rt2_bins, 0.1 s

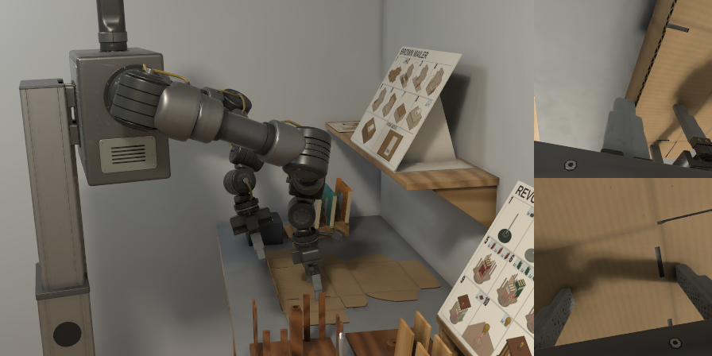R 510 -54 16, 15 -3 -99, -20 -98 0, 109. L 406 77 75, 19 -24 -95, 96 -18 24, 0. Base. Camera -111 -1597 711, 30 93 -23, 95 -31 -3

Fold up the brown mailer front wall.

0 128 128 128 128 128 128 0 137 126 126 130 129 128 255 128 128 128
